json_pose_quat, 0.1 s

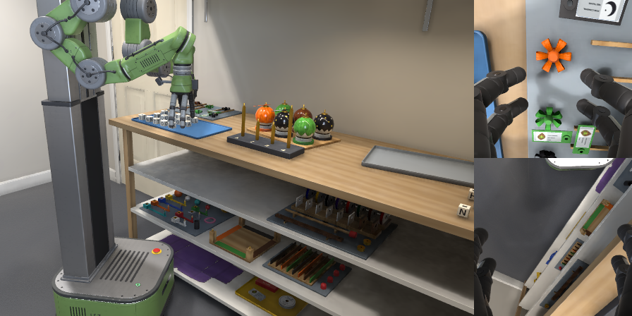R 349 -168 160, 0 0 -100, 0 100 0, 126, tips 18 -74 147, 18 74 147, -18 74 147, -18 -74 147. L 172 626 78, 0 -1 -100, 49 87 -1, 54, tips 18 35 147, 18 -35 147, -18 -35 147, -18 35 147. Base. Camera 668 -1439 478, -9 94 -33, 99 11 4
{"right": {"position": [0.349, -0.168, 0.160], "rotation": [0.000, 0.000, -1.000, 0.000], "gripper": 0.126, "thumb": [0.018, -0.074, 0.147], "index": [0.018, 0.074, 0.147], "middle": [-0.018, 0.074, 0.147], "ring": [-0.018, -0.074, 0.147]}, "left": {"position": [0.172, 0.626, 0.078], "rotation": [0.001, 0.254, 0.967, -0.005], "gripper": 0.054, "thumb": [0.018, 0.035, 0.147], "index": [0.018, -0.035, 0.147], "middle": [-0.018, -0.035, 0.147], "ring": [-0.018, 0.035, 0.147]}, "base": [0.000, 0.000, 0.000]}

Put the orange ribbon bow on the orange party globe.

{"left": {"position": [0.166, 0.631, 0.075], "rotation": [-0.002, 0.254, 0.967, -0.003]}}
